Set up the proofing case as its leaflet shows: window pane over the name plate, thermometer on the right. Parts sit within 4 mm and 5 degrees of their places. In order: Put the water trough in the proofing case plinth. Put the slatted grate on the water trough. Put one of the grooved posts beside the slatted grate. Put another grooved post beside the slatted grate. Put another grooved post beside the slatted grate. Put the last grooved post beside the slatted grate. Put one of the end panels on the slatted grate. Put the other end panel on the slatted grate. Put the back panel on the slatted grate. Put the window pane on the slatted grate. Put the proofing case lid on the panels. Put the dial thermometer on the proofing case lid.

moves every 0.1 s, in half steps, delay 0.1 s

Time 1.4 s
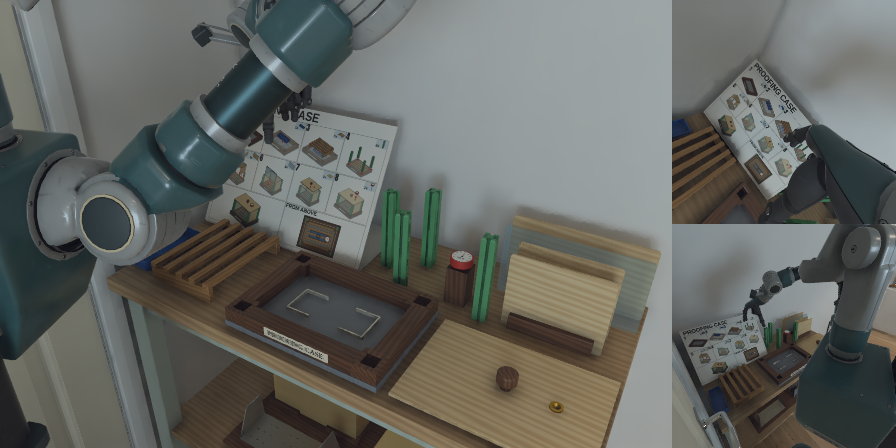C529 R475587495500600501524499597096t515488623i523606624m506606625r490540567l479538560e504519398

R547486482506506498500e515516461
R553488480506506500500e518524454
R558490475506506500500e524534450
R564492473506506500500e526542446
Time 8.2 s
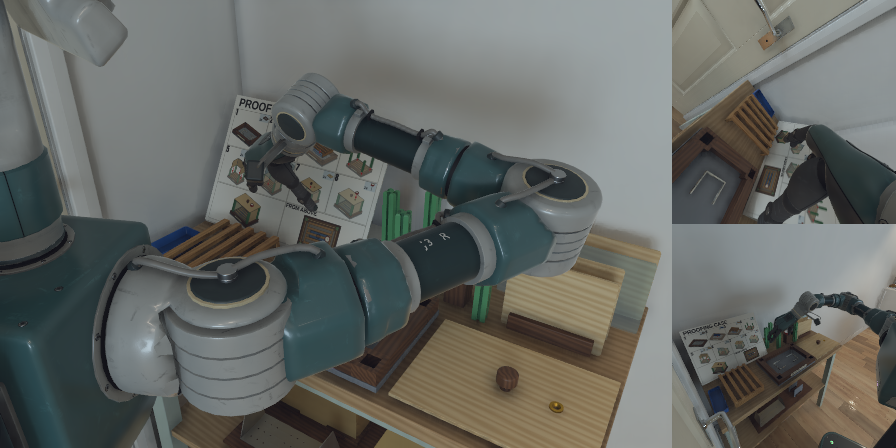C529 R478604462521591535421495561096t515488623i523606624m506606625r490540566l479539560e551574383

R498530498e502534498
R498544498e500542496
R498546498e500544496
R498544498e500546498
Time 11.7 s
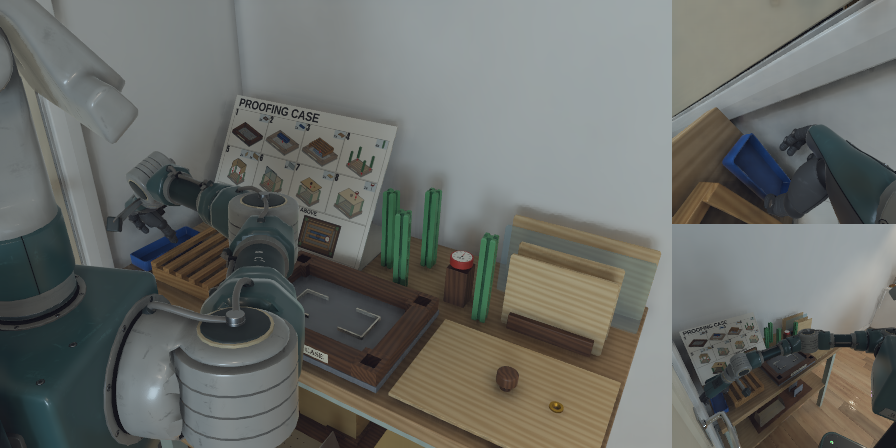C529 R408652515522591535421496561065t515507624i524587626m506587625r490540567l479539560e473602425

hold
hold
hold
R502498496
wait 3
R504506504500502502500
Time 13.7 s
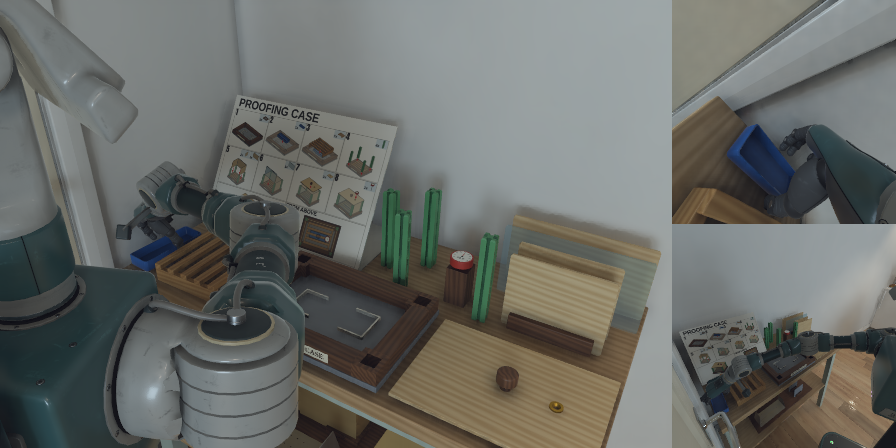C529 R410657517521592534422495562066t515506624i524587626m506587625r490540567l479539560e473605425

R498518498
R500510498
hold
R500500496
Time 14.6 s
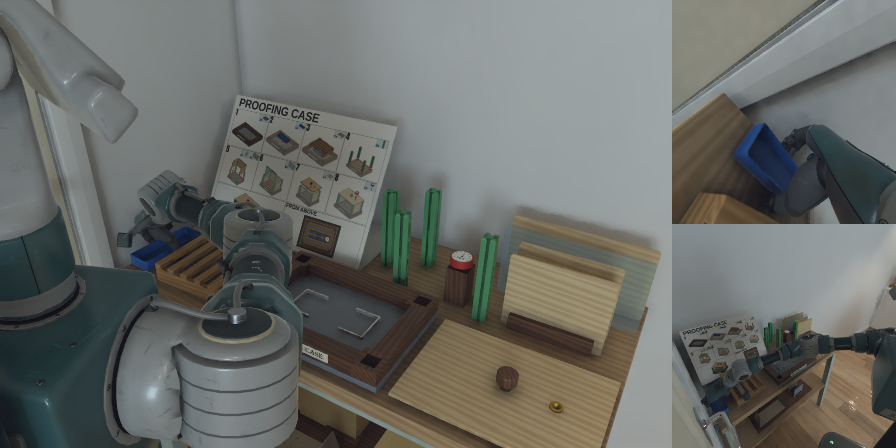C529 R410661518521592534422495562059t515510624i524584626m506583625r490540567l479539560e471607424

Rt500504500i500495500m500495500
Rt500504500i500495500m500498500
Rt500499500i500500499
Rt500511499i499496499m500495499r500500498l500500499
Rt501522497i499490499m500489498r500500497l501500497
Rt502530494i499486498m500486496
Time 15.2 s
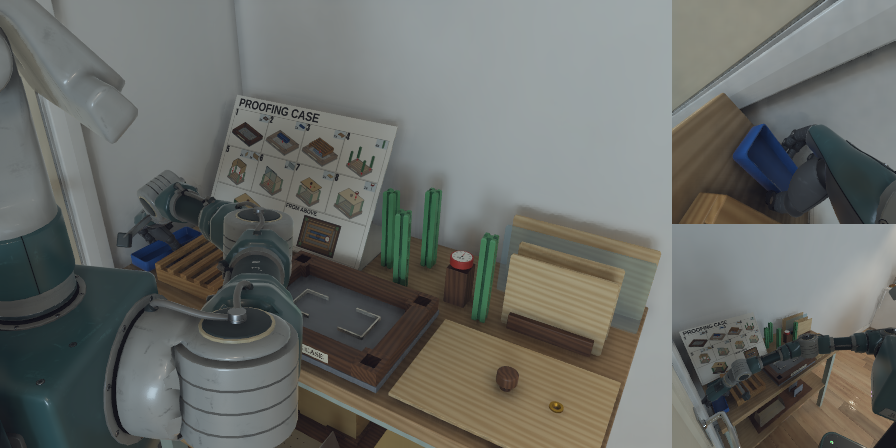C529 R410661518521592534422495562053t515512624i524580625m506580625r490540566l479539560e471607424

Rr500500497l501501497
Rt502530493i499484498m499484496r500500497l501500497
Ri499485498r500500497l500500498
Rr500500497l500500498
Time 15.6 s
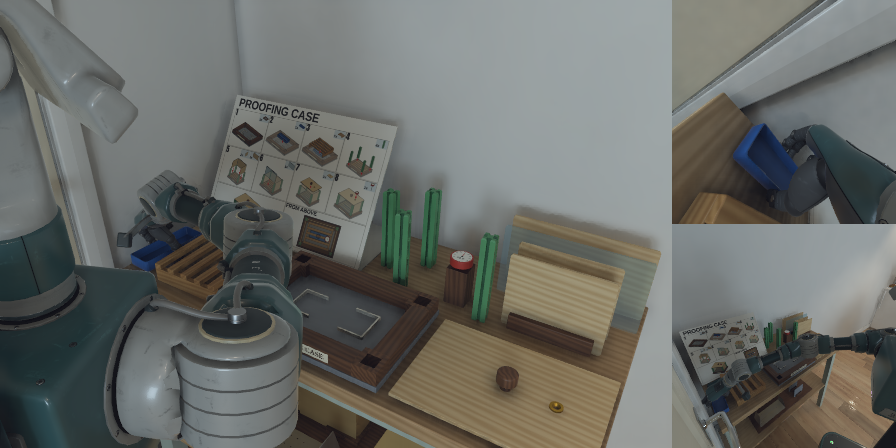C529 R410661518521592534422495562050t515514624i524579625m506579625r490540562l479539555e471607424

hold
R500494498r500500497l500501498
R500478498
R500456496
R504438494500504500500r499501499l500501498e516464505
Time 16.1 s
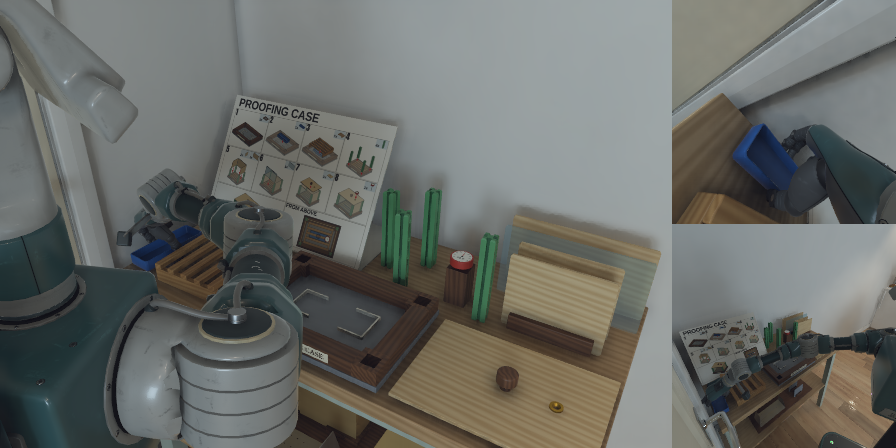C529 R410660518521592534422495562050t515514624i524579625m506579625r491540558l479540553e471607424

R513432489500510500500e527458506
R534450475500518500500e550470504
R557476459500528500500r500501499l500501499e572482500
R574492448500536500500
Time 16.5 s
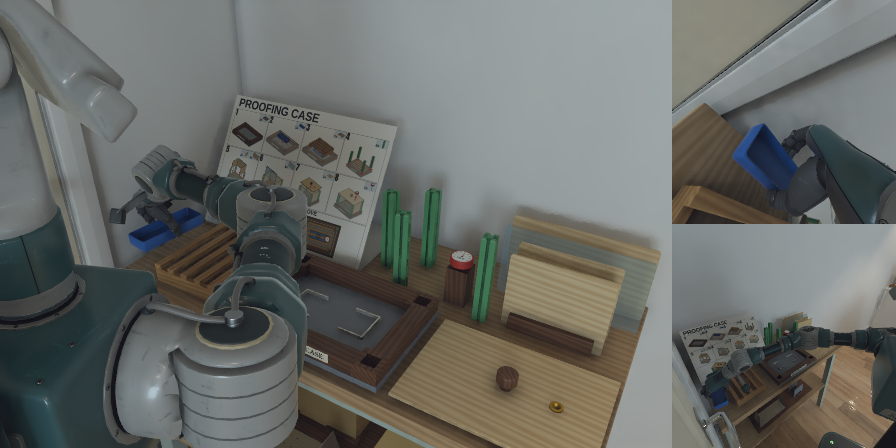C529 R413648515523592533426495567050t515514624i524579625m506579625r490541557l478541551e478599426

R584496441498542500500
R591500435498546498500r500502499
R597500432498548498500e575496482
R601500430498550498500e569496481
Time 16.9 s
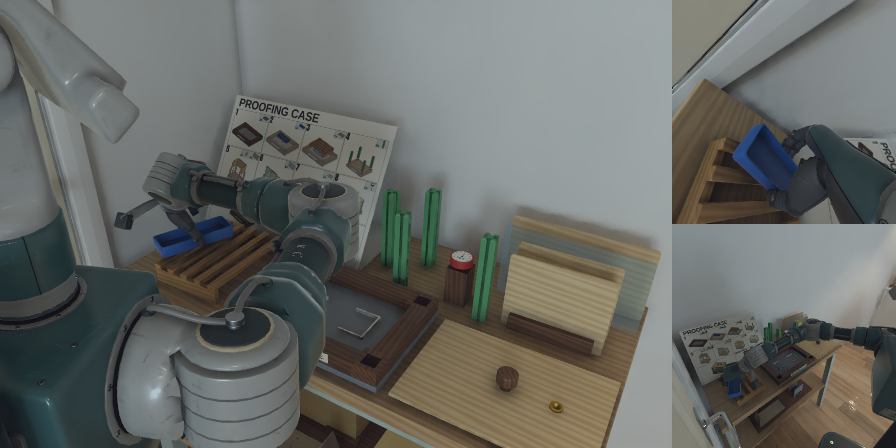C529 R431646503532592525449495586050t515514624i524579625m506579625r490542556l478542551e496598424

R603500430498552498500e566498477
R601502430498552498500e562500475
R601500430498552498500e560500473
R603500430498552498500e558500471
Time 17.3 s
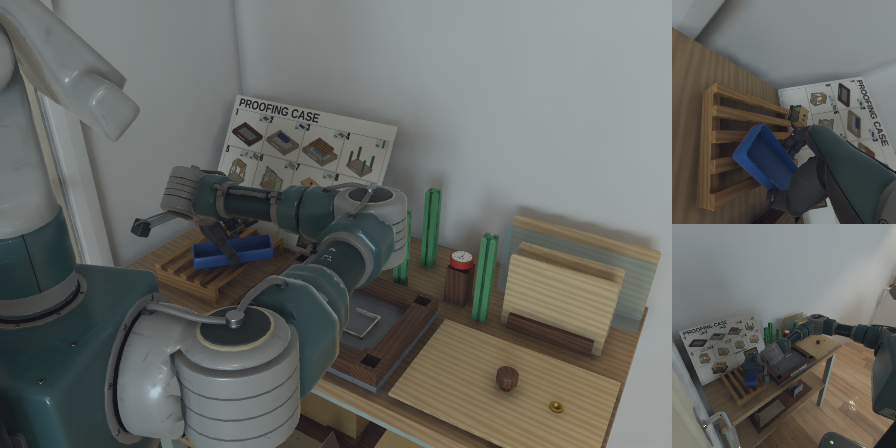C529 R453646488538592511483495598050t515514624i524579625m506579625r490543556l478542550e511597419

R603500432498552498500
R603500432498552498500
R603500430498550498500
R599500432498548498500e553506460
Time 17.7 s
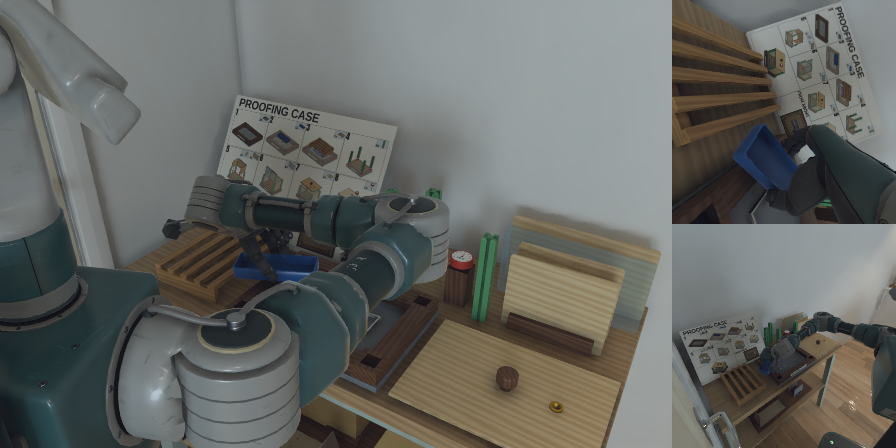C529 R475646473540592497520495598050t515514624i524579625m506579625r490543556l478542550e524598412

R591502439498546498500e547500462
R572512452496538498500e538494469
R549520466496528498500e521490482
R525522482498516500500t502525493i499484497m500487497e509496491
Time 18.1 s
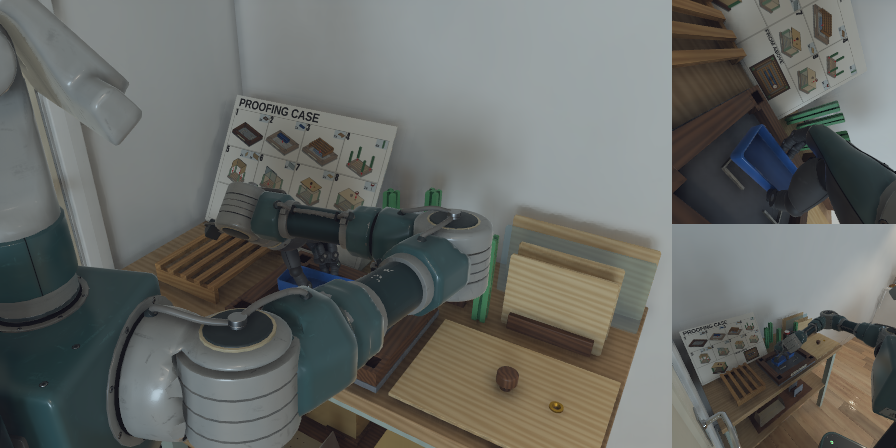C529 R494647460537592484550495587035t515524623i524574625m506572624r490543556l478542550e534598403

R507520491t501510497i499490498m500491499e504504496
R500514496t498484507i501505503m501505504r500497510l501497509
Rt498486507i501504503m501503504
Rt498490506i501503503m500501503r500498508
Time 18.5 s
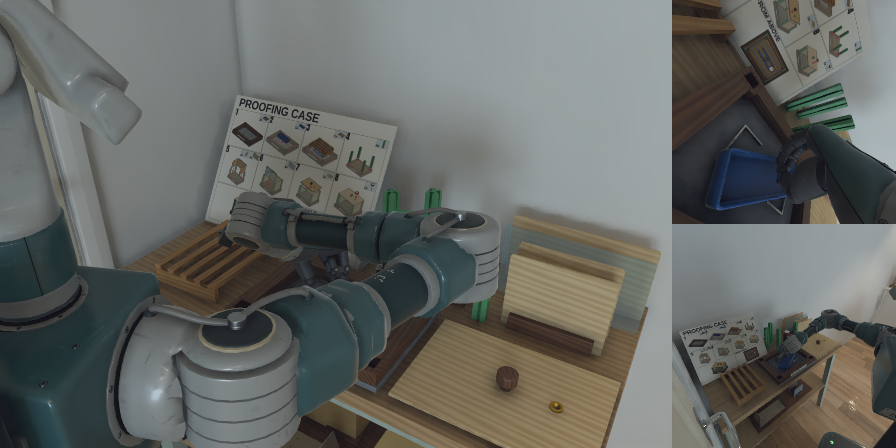C529 R497651458535592481556496583001t517544619i522559623m506560622r490542558l478541552e536598402

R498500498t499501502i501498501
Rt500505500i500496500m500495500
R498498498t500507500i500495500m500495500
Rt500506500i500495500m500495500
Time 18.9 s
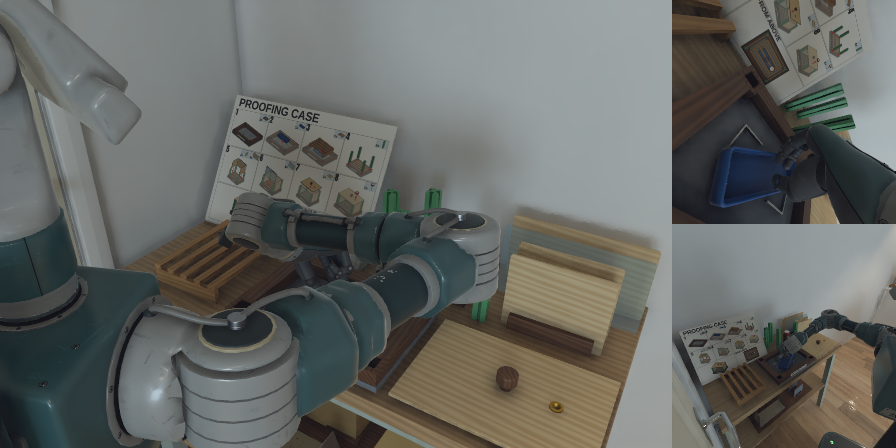C529 R497652458535592481556496583011t515535625i524561625m506561625r490540566l479539559e536598402

Rt500505500i500495500m500495500
R498494498t500494500i500503500m500504500
R498484498502498502500t500487500i500510500m500511500
R498478498502494506500t500482500i500516500m500516500
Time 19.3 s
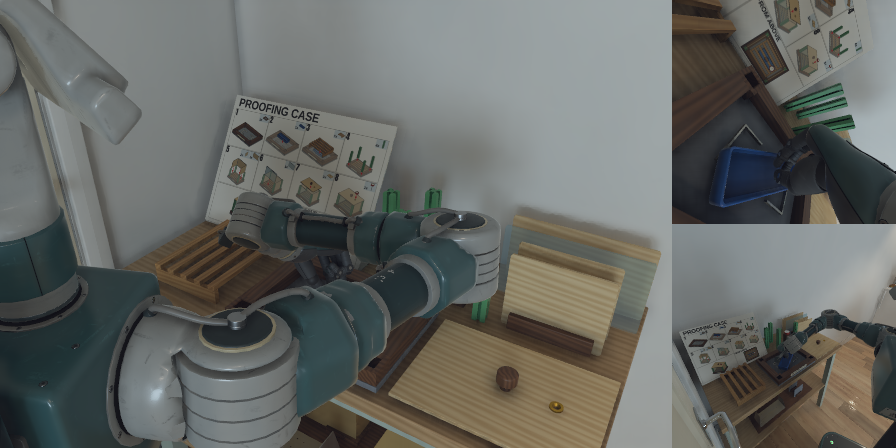C529 R497651458535592481556496583001t515540625i524556625m506556625r490540566l479539559e536598402

R496482496503486512500t500481500i500518500m500517500
R498492496503478516500t500481500i500518500m500517500
R498496496503474518500t500482500i500517500m500516500
R498498496504474520500m500511500
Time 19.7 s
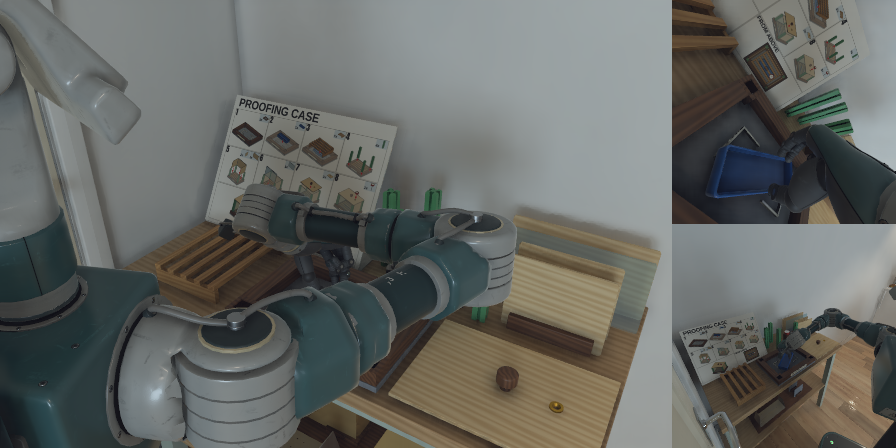C529 R497648458530594486548498588045t515517625i524577626m506577625r490540566l479539559e540597398

R496496496504474522500i500505500
R496496494506474522500
R496498494506474522500
R498498496506476520500
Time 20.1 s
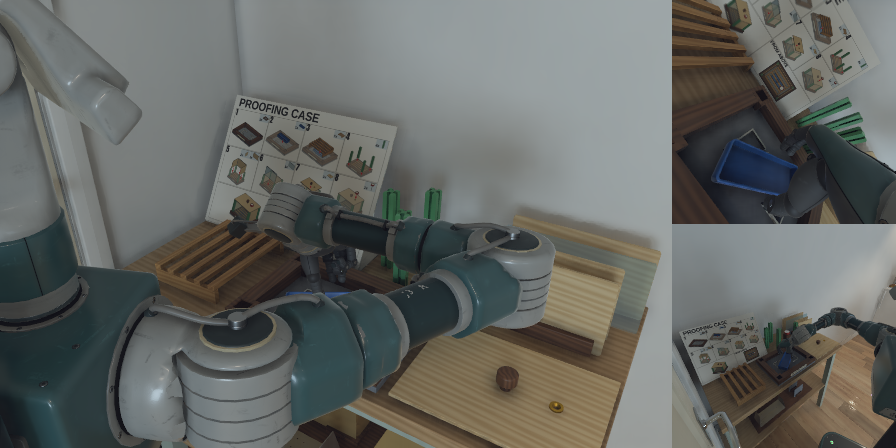C529 R496648457518598493530501595067t515506625i524588626m506588625r490540566l479539559e548597388

R498498496504476520500
R498496496503476518500
R498498496503482516500
R498498498503488512500
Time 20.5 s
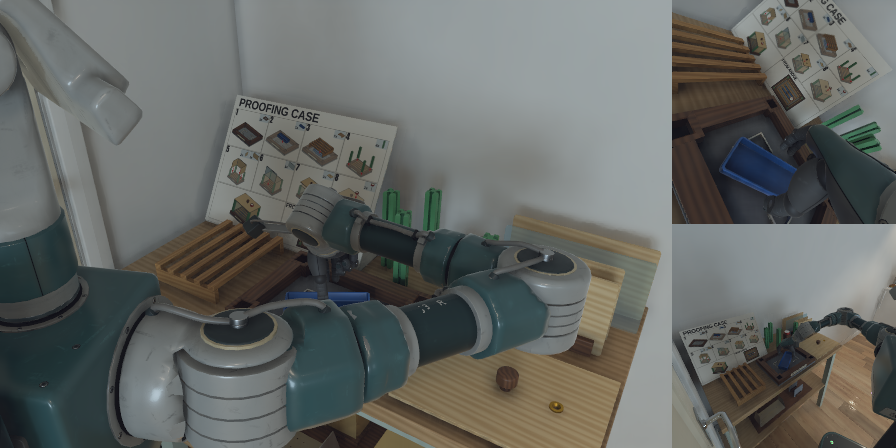C529 R496647457505600498512501599068t515505625i524588626m506588625r490540566l479539559e553598378

R498498500502494506500
hold
hold
hold
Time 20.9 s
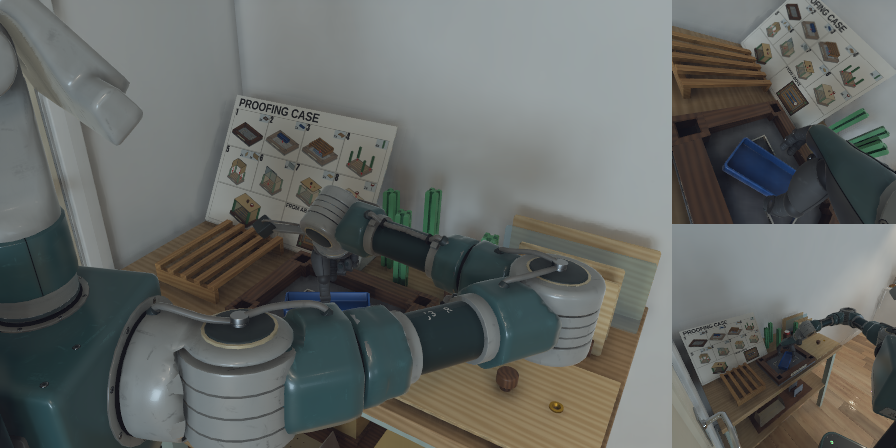C529 R496647457499600500506500600068t515505625i524588626m506588625r490540566l479539559e555598375

hold
R498518498500498498500e500500500
R498538498
R498542500
R496534498
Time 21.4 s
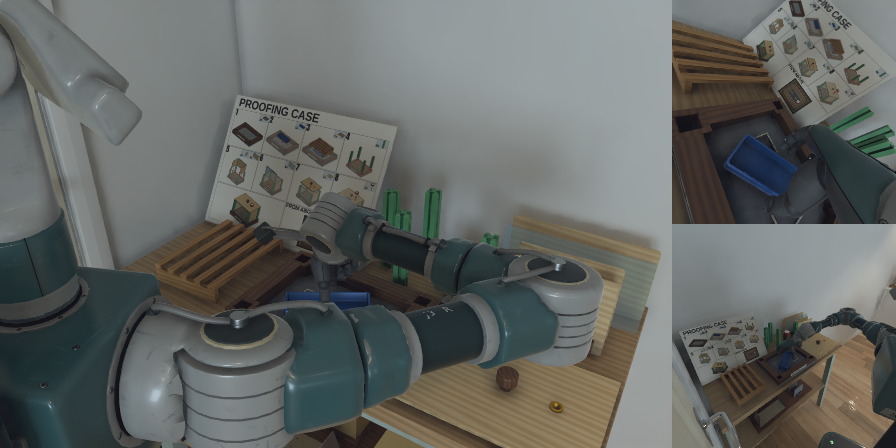C529 R496651457500600500505500600068t515505625i524588626m506588625r490540566l479539559e555598375

R496518498
R498506498
hold
hold
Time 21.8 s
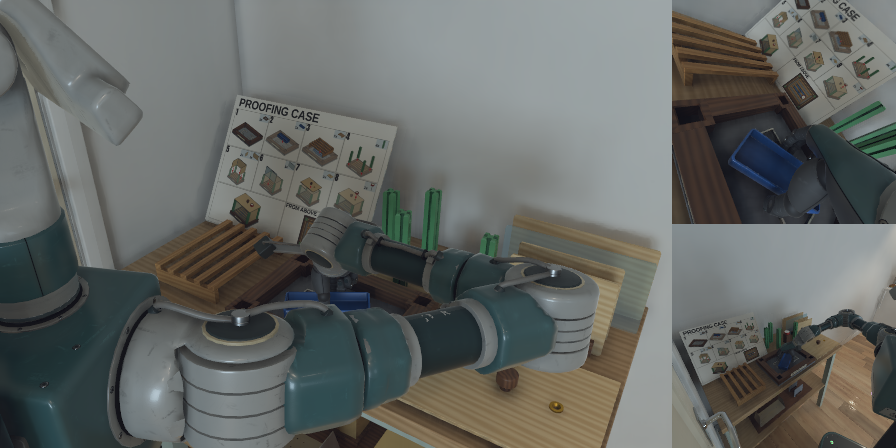C529 R496656457500600500505500600068t515505625i524588626m506588625r490540566l479539559e554601376

Rt500503500i500496500m500495500
hold
Ri500496500m500495500
Rt500503500i500496500m500495500
Ri500496500m500495500
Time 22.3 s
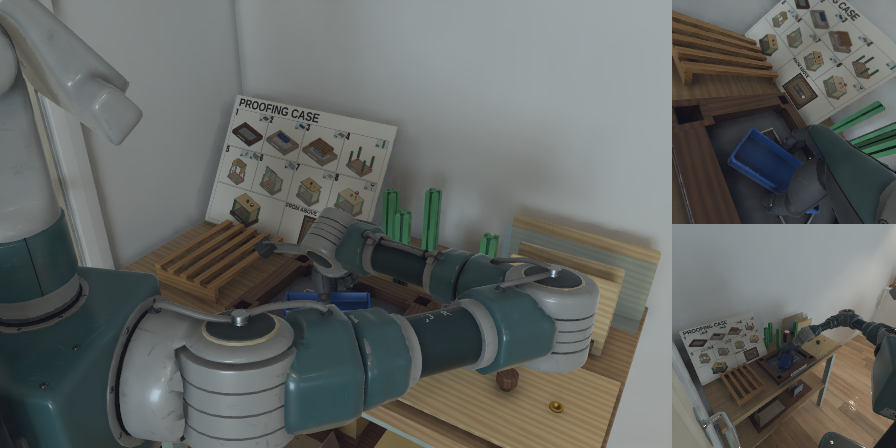C529 R496656457500600500505500600061t515508625i524584626m506583625r490540566l479539559e554601375

Rt500503500i500495500m500500499
Rt500503500i500495500m500502500
Rt500503500i500495500
Rt500504500i500498500m500497500
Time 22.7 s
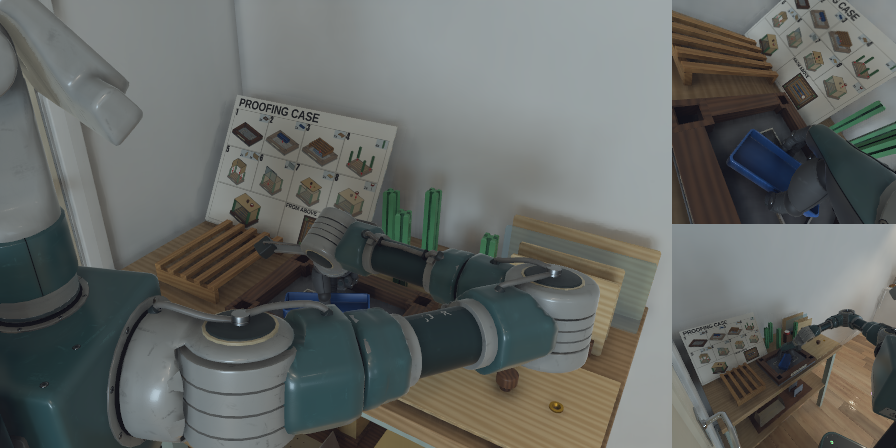C529 R496656457500600500505500600055t515510625i524579626m506582625r490540566l479539559e554601375

Rt501515498i499493499m500491498r500501498l500500498
Rt502526496i499488498m500486497r500500497
Rt502528494i499486497m500488497r500500497l501500497
Rt502530494i499483497m500485497r500500497
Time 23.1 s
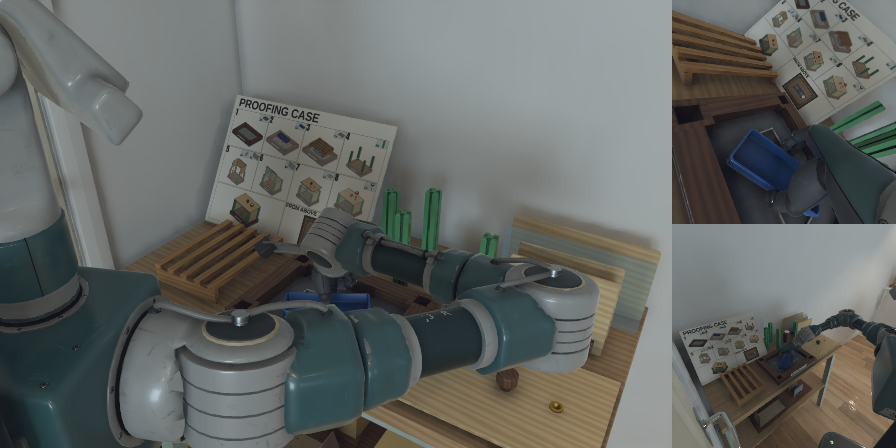C529 R496656457500600500505500600051t515513625i524578626m506578625r490540563l479539558e554601375

Rr500500497l501501497
Ri498483497r500500497
Rr500500497l500500498
Rr500501497l500500498
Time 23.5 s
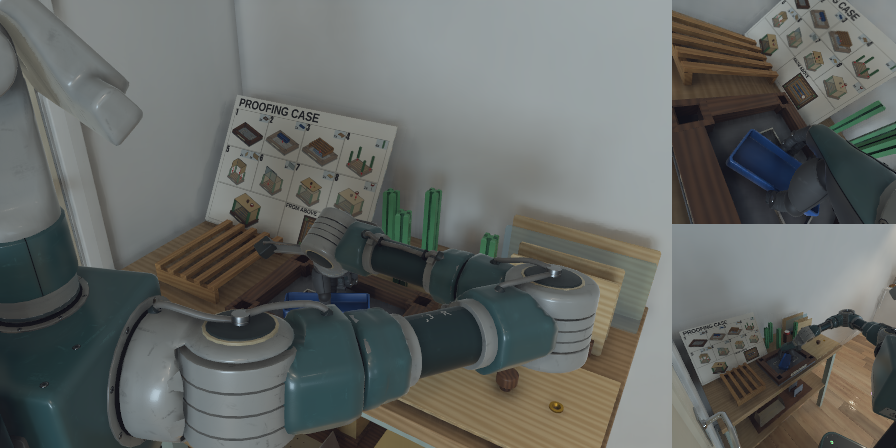C529 R496656457500600500505500600050t515512625i524578625m507578625r490540560l479540554e554601375

hold
hold
R496498498m499486496r499501498l500501499
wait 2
Rr500502499l500501499
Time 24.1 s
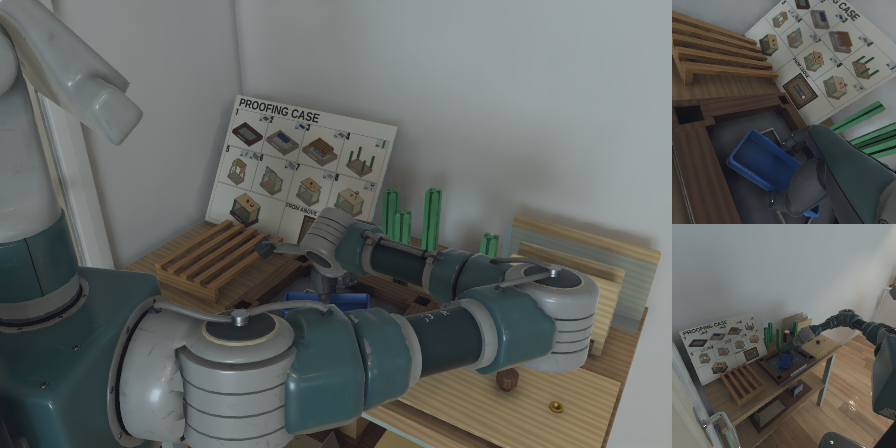C529 R495656457500600500505500600050t515512625i523578625m506577625r490542556l478541552e554601376

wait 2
R498490500
R498482500500502500500
R500484500500512500500
R502492500500522500500
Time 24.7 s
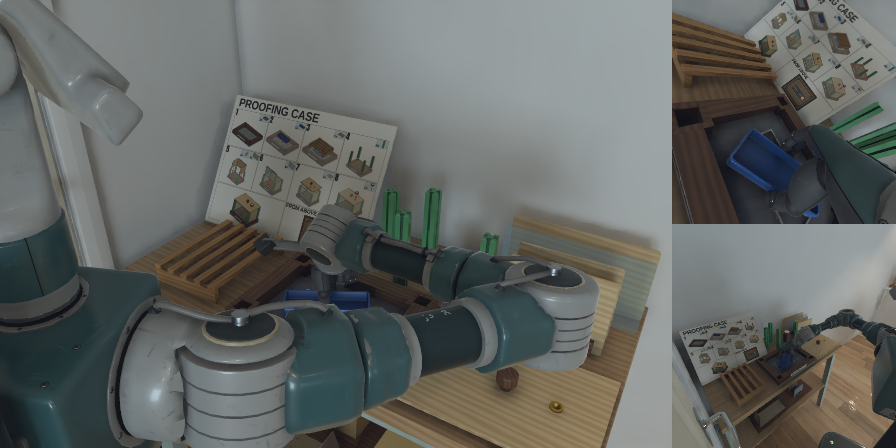C529 R496654457500600500506500600050t515512625i523578625m506577625r490543556l478542551e554600376

R504494502500534498500
R506494502500540498500
R506496502500544498500e484500529
R506496500500542498500
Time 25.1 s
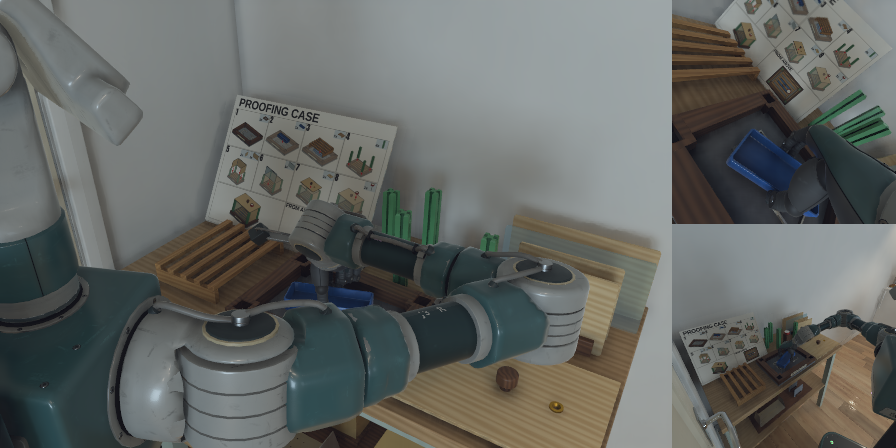C529 R497653458500600500528500596050t515512625i523578625m506577625r490543556l478542551e552601379

R504496502500534498500
R502496502500526498500
R502496500500518498500
R500498498500512498500
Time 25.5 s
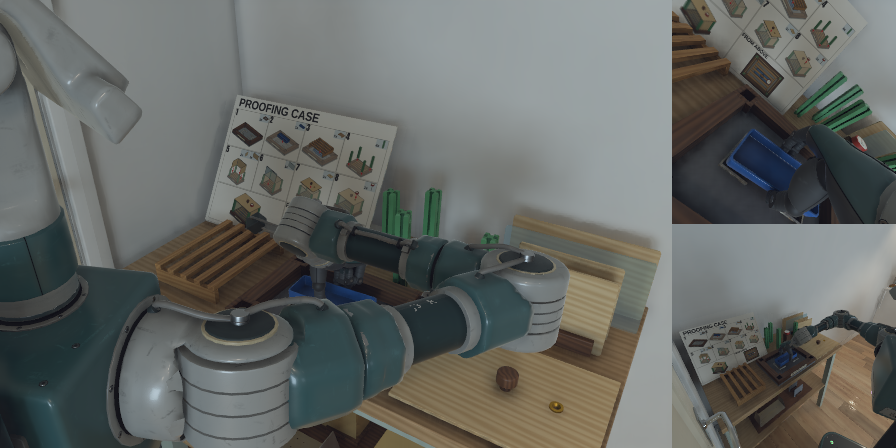C529 R498653458501600500552500586050t515512625i523578625m506577625r490543556l478542551e549601385

hold
hold
hold
hold
hold
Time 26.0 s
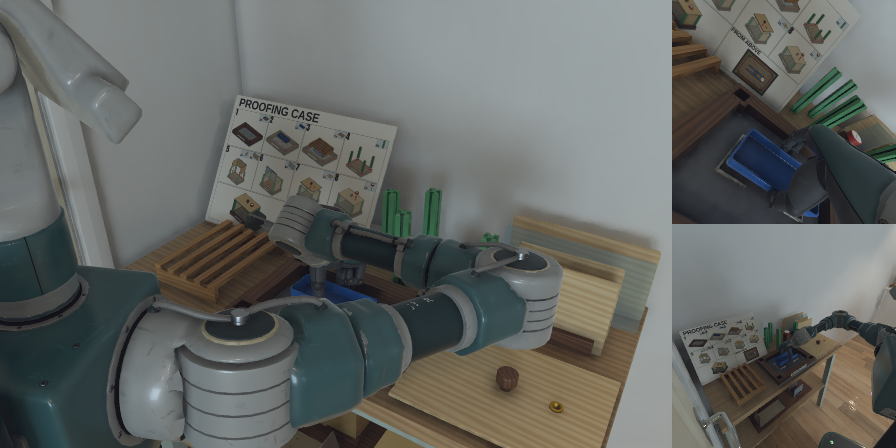C529 R499653458502600499556499583050t515512625i523578625m506577625r490543556l478542551e549602386

hold
R498504498498500498500
R498510498496500496500
R498518498
R498520498
R498516498
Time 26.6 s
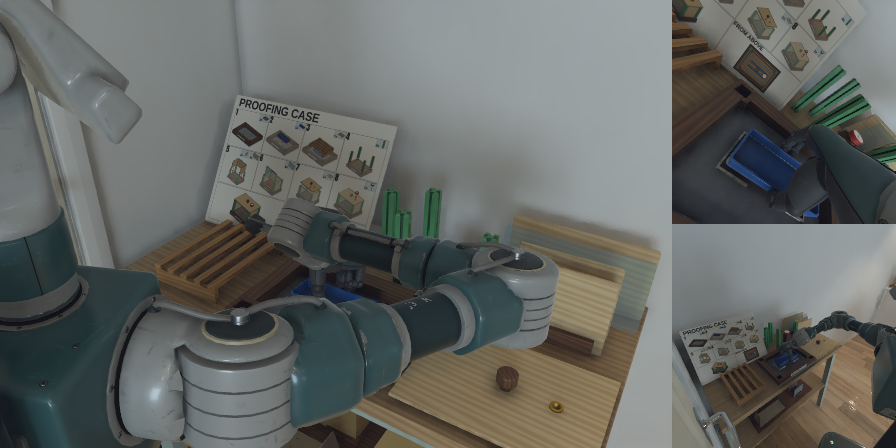C529 R499655458503600497556500583050t515512625i523578625m506577625r490543556l478542551e548602387

R498510498
R498506498
hold
hold
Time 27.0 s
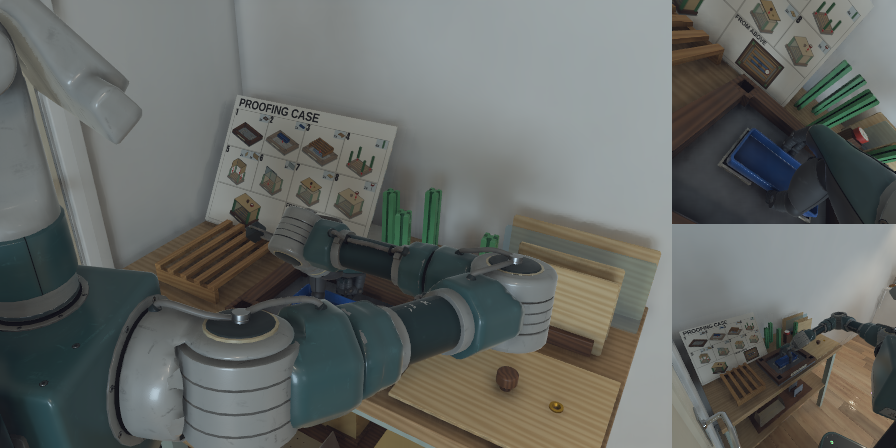C529 R499658458503600498556500583050t515512625i523578625m506577625r490543556l478542551e548604386

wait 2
Rt501516498i500492499m500493498
Rt499500500i500499500m500499500
Rt500499500i500501500m500501500
Rt500499500i500502500m500502500
Rt500499500i500502500m500502500
Rt500498500i500503500m500503500
Rt500494500i500507500m500507500r500498504l500499503
Rt500496500r500499503
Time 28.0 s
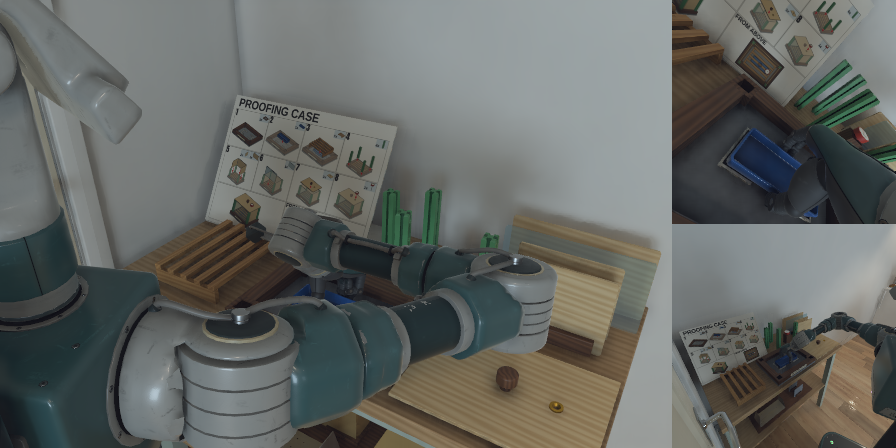C529 R499658458503600497556500583058t515508625i524581625m506581625r490543556l478542551e548604386

Rt500499500r500498507l501498506
Rr500499504
Rr500500504l500500503
Rr500500502l500500502
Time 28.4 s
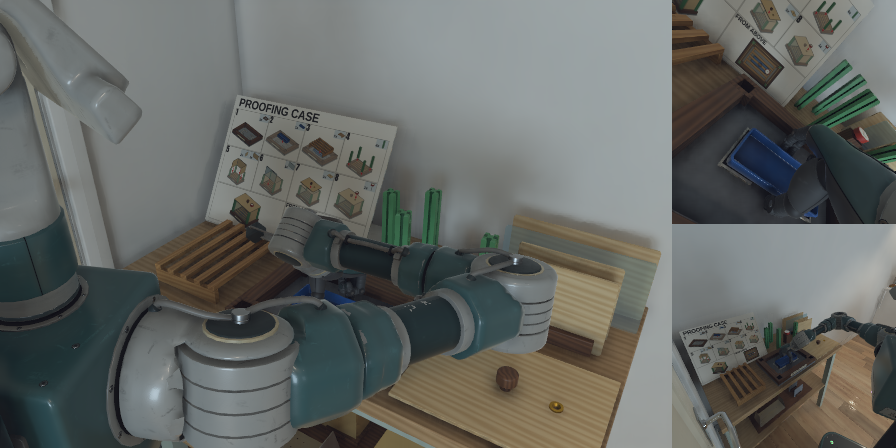C529 R499658458503600497556500583065t515506625i524587625m506587625r490541563l479539557e548604386

Rr500500502
hold
Rr500499501l501500501
R498484498500498500500t500494500i500507500m500507500r500499501
R496458500500496500500t500488500i500512500m500512500r500499501e504478500
R489436507500486500500i500511500m500511500r500500501e502466504
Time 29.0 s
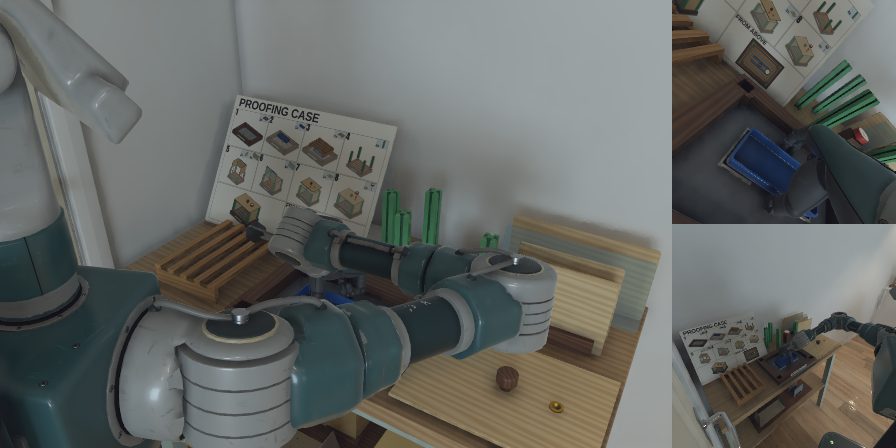C529 R499657458503600497556500583068t515505625i524588626m506588625r490540565l479539559e548604386

R475430518500470500500
R458438531500456500500
R441452545502450502500
R428466554502448502500
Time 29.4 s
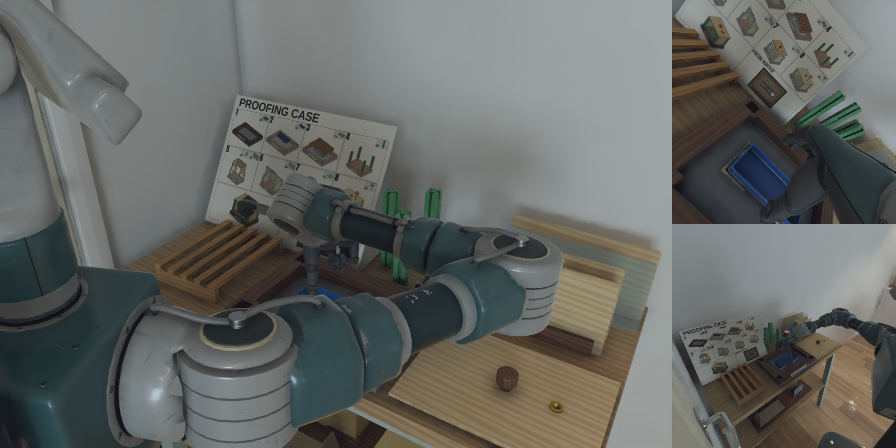C529 R494644462504600498538501592090t515494625i524599626m506599625r490540566l479539559e548597388

R424478556500448502500
R424484556500448502500e463492545
R424488558502448502500e463492543
R424492558502448502500
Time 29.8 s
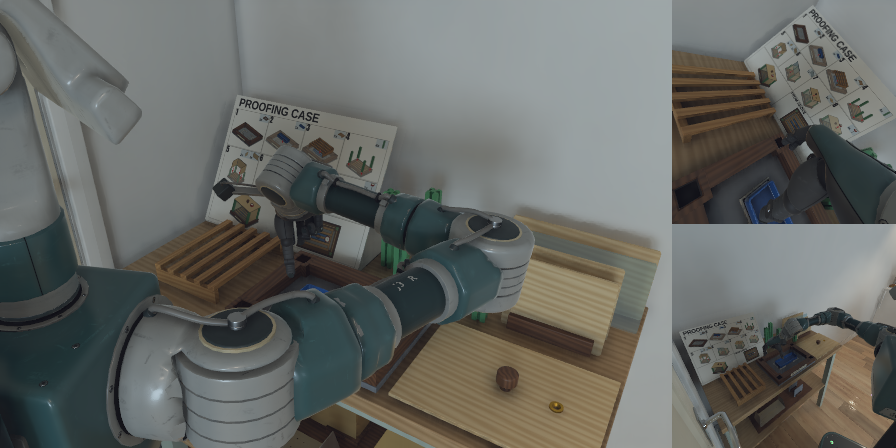C529 R479638474503600499501501600090t515494625i524599626m506599625r490540566l479539559e541595397

R424496558500448502500
R426498558500448502500
R428502556500450502500
R430506552502454504500
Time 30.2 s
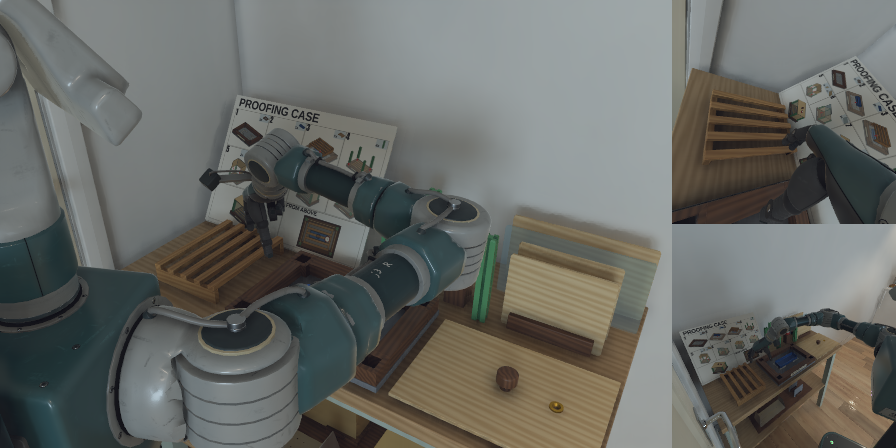C529 R463637487502600499463501593090t515494625i524599626m506599625r490540566l479539559e531595407

R434510549502456504500
R439516545500458502500
R445520542500460500500
R454524534500466500500
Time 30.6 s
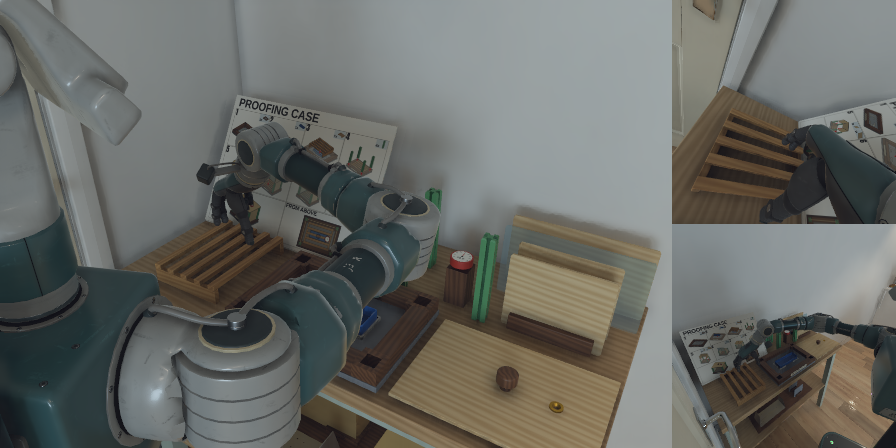C529 R449639497500600500434500576090t515494625i524599626m506599625r490540566l479539559e516598416

R466528525502472500500
R477528514502478500500
R488524505500484500500
R494516500500490500500
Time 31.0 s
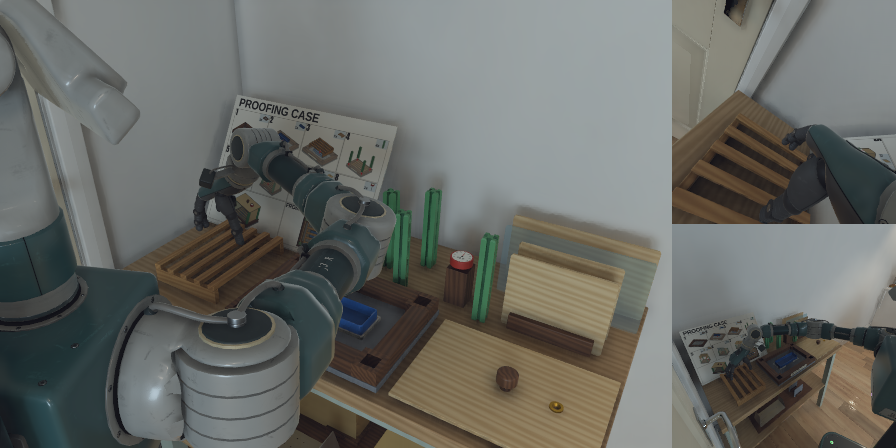C529 R442645503500600499420500559090t515494625i524599626m506599625r490540566l479539559e504602421

R498506500
hold
hold
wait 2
R498518498500498500500
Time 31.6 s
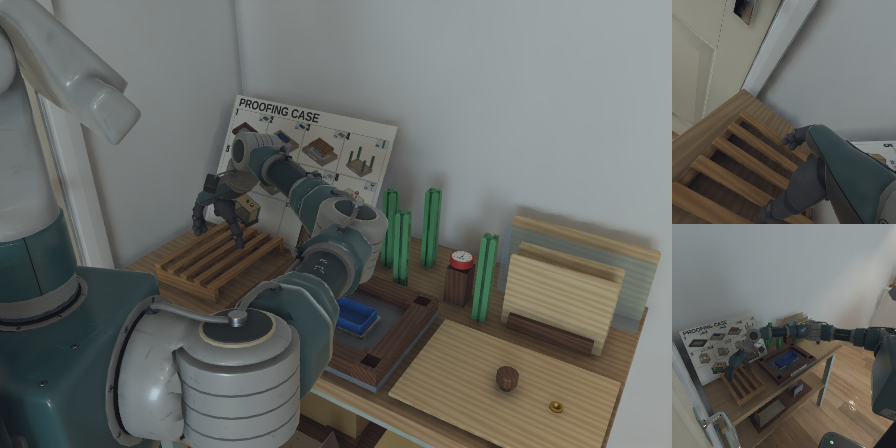C529 R441647504500600499417500556090t515494625i524599626m506599625r490540566l479539559e502603421

R498536496e494514498
R498542496
R500532498
R498520498
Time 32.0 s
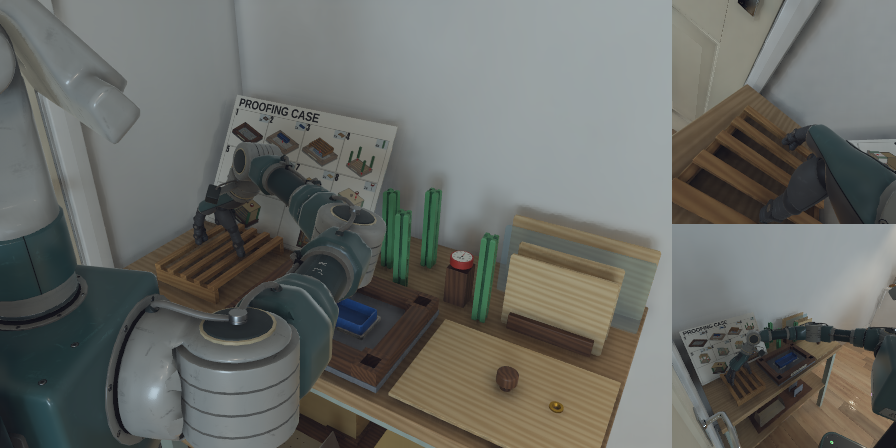C529 R441653504499600499417500555090t515494625i524599626m506599625r490540566l479539559e501606421

hold
hold
Rt500502500i500498500m500497500
Rt500504500i500496500m500495500
Ri500496500m500495500
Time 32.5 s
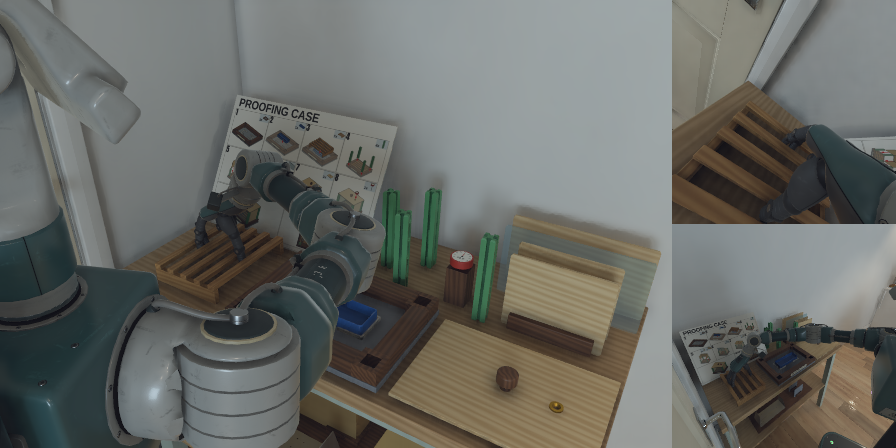C529 R441656504499600499417500555088t515495625i524599626m506597625r490540566l479539559e501607421

Rt500499500i500496500m500501500
Ri500499500m500501500
Rt500509501i500497500m500495500r500500499l500500499
Rt500519501i499492501m500491500r500500497l500500497
Rt501526500i499488501m500487499
Rr500500497l501500497
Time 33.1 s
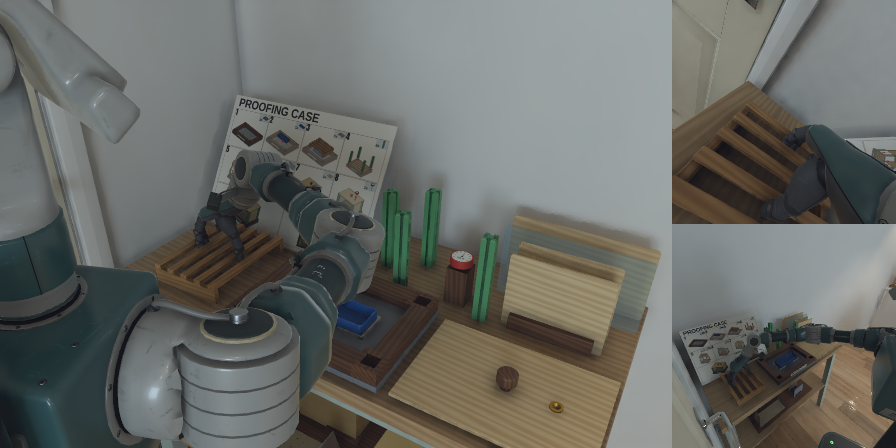C529 R441656504499600499417500555082t515498625i524595625m506595625r490540565l479539558e501607421

Ri499487501m500486499r500500497l501501498
Rl501501498
Rr500500497l500500498
hold
R498496496r500501497l500500498
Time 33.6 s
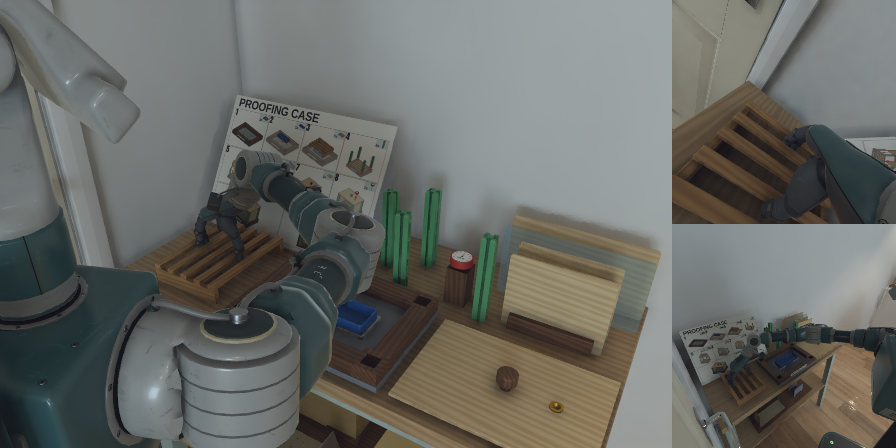C529 R441656504499600499417500555081t515499625i524594625m506594625r490540560l479540554e501607421

R500480496500504500500
R502464496500508500500
R505450492502518500500t500524500i500488501r499501498l500501499
R513446485500526500500
